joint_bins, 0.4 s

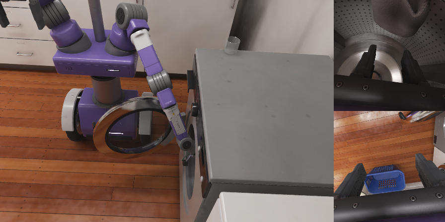R joints -31 17 -3 78 -17 95 28, 402 -88 1039, 0 0 -100, 0 100 0, 94. L joints 35 105 -39 35 -86 25 160, 437 611 350, 16 75 -64, -98 3 -21, 49. Torso joints 20. Camera 1048 329 1383, -68 2 -73, -2 100 5

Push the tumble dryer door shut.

128 128 128 128 128 128 128 255 112 117 126 156 127 131 131 141 128
